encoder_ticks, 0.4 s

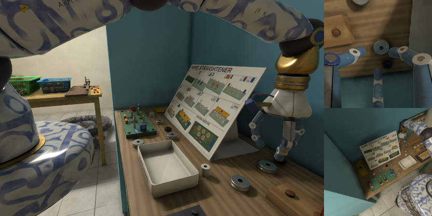R joints 8 59 -11 55 10 67 -67, 664 -132 74, 0 0 -100, 64 76 0, 47, tips 0 -34 146, 26 15 146, -26 15 146. Torso joints 535. Base. Camera 281 -360 280, 32 90 -29, 94 -33 1
2133,2719,1925,2669,2162,2812,1286,47,0,-34,146,26,15,146,-26,15,146,535,0,0,2048

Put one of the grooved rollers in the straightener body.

2128,2722,1927,2682,2163,2791,1290,52,0,-35,147,29,17,146,-29,17,147,535,0,0,2048
